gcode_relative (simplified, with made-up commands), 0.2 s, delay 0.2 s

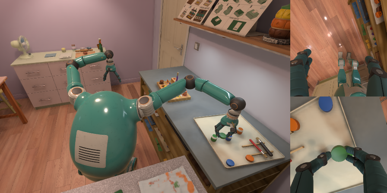R 88 -714 93, 0 1 -100, -3 100 1, 32, tips 0 -25 145, 12 24 146, -12 24 146. L 494 164 149, 0 0 -100, 0 -100 0, 126, tips 0 75 145, 12 -74 147, -12 -74 147. Base. Camera -624 -375 796, 81 17 -56, 21 -98 1

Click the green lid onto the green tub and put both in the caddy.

T1 G91 G1 X3.4 Y5.8 Z-5.1 A0.3 B0.7 C0.0 S17.3
